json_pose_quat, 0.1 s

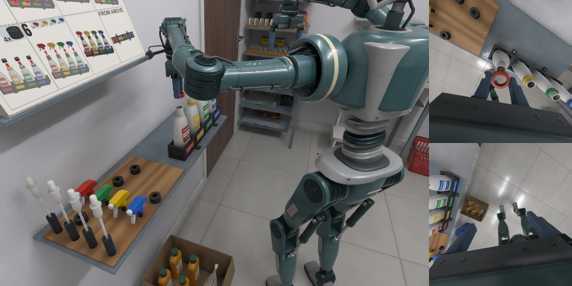R 411 69 355, 0 0 -100, 0 -100 0, 110. L 318 540 256, -1 0 -100, 90 -43 -1, 37. Base. Camera -511 702 611, 78 -28 -56, -33 -94 1
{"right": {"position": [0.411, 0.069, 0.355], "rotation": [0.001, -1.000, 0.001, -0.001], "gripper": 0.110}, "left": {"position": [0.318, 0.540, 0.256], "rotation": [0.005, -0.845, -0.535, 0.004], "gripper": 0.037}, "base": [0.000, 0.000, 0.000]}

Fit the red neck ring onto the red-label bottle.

{"left": {"position": [0.319, 0.541, 0.234], "rotation": [0.006, -0.845, -0.535, 0.004], "gripper": 0.029}}
